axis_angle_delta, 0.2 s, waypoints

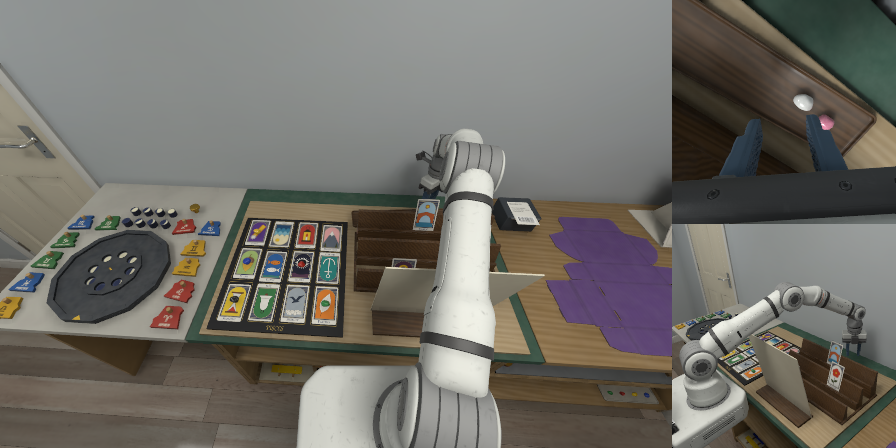R 743 -190 107, -2 1 -100, 62 -78 -2, 40. Base. Head 0 48. Camera 3 150 804, 67 0 -74, 0 -100 0

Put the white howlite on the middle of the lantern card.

position: 0.9 -1.8 -2.4; rotation: -0.24 -0.23 -0.94 2.1
base: 0.0 0.0 0.0
head: 0.1 -0.1
